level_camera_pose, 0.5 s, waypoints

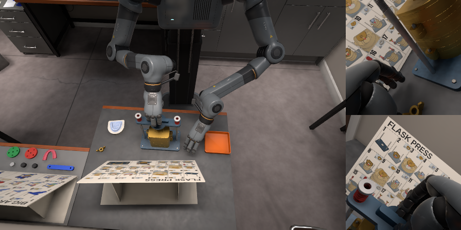R -62 705 389, 0 100 -3, -6 -3 -100, 8, tips 16 32 123, 24 57 124, 6 57 125, -14 43 57. L 99 887 376, 0 100 0, 55 0 84, 96, tips 17 11 122, 29 -104 124, 6 -105 124, -18 -105 121. Base. Camera 926, 0 86 50, 100 0 0
R484676347500600497494497400008t500500500i500500500m500500500r500500500 L525722344500600500555500584096t500500500i500500500m500500500r500500500 B500500500

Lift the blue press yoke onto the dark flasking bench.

R482673361500600498494498400000t503526490i499487495m500486493r500499500 L523714345i500499500r500499500
